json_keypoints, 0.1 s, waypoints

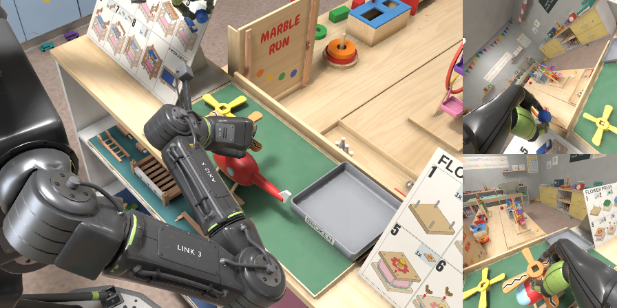R 439 -6 169, 37 53 -76, 83 -56 1, 20, tips 15 22 125, 15 69 126, 7 45 63, -10 43 56, -22 42 51. L 507 266 274, 34 4 -94, -89 33 -31, 13, tips 15 -27 124, 15 -65 126, 6 -45 63, -10 -43 56, -22 -41 51. Base. Camera 17 -716 994, 34 59 -73, 87 -50 0
{"right": {"points": [394.3, -69.5, 260.2, 422.5, 5.7, 168.8, 455.2, -16.7, 169.1], "thumb": [15.1, 22.4, 124.7], "index": [15.2, 69.1, 125.7], "middle": [6.5, 44.9, 62.8], "ring": [-10.1, 43.0, 55.9], "little": [-21.9, 41.8, 51.0]}, "left": {"points": [466.8, 261.5, 386.5, 492.5, 271.1, 268.5, 521.7, 260.2, 278.5], "thumb": [14.8, -27.2, 124.4], "index": [14.9, -65.1, 125.6], "middle": [6.5, -44.7, 62.9], "ring": [-10.4, -43.3, 55.9], "little": [-22.0, -41.4, 50.9]}, "base": [0.0, 0.0, 0.000]}

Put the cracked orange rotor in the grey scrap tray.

{"right": {"points": [420.7, -104.7, 260.3, 455.3, -33.0, 169.7, 475.0, -46.2, 169.9], "thumb": [16.2, 34.6, 122.5], "index": [16.8, 56.6, 122.8], "middle": [6.6, 44.7, 63.0], "ring": [-10.2, 43.3, 55.8], "little": [-21.1, 40.6, 52.4]}, "left": {"points": [467.4, 261.3, 386.8, 498.2, 268.9, 270.6, 516.1, 262.4, 276.7], "thumb": [15.6, -36.4, 122.2], "index": [16.0, -55.1, 122.6], "middle": [6.4, -44.6, 63.1], "ring": [-9.8, -42.4, 55.8], "little": [-21.1, -40.4, 52.0]}}
